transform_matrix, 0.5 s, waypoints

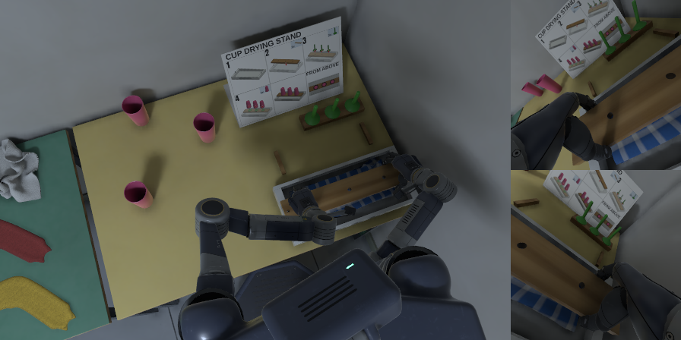R 407 -416 885, 0 0 -100, 99 14 0, 74, tips 16 4 125, 24 93 126, 7 93 126, -10 43 56, -22 41 51. L 363 -99 886, 0 0 -100, -99 -14 0, 74, tips 15 -3 125, 24 -92 126, 7 -93 125, -10 -43 56, -22 -42 51. Base. Camera 107 113 2173, 30 -6 -95, -20 -98 0
right matrix: -0.142 0.990 -0.001 0.407 0.990 0.142 0.003 -0.416 0.003 0.000 -1.000 0.885; gripper: 0.074; thumb: 0.016 0.004 0.125; index: 0.024 0.093 0.126; middle: 0.007 0.093 0.126; ring: -0.010 0.043 0.056; little: -0.022 0.041 0.051
left matrix: 0.144 -0.990 0.001 0.363 -0.990 -0.144 -0.003 -0.099 0.004 0.000 -1.000 0.886; gripper: 0.074; thumb: 0.015 -0.003 0.125; index: 0.024 -0.092 0.126; middle: 0.007 -0.093 0.125; ring: -0.010 -0.043 0.056; little: -0.022 -0.042 0.051
base: 0.000 0.000 0.000

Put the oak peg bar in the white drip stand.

right matrix: -0.142 0.990 0.001 0.407 0.990 0.142 0.003 -0.416 0.003 0.001 -1.000 0.873; gripper: 0.059; thumb: 0.016 0.033 0.122; index: 0.023 0.082 0.127; middle: 0.006 0.076 0.123; little: -0.021 0.041 0.051
left matrix: 0.137 -0.991 -0.001 0.363 -0.991 -0.137 -0.002 -0.098 0.002 0.001 -1.000 0.873; gripper: 0.059; thumb: 0.017 -0.039 0.120; index: 0.023 -0.074 0.126; middle: 0.006 -0.076 0.123; little: -0.021 -0.041 0.051
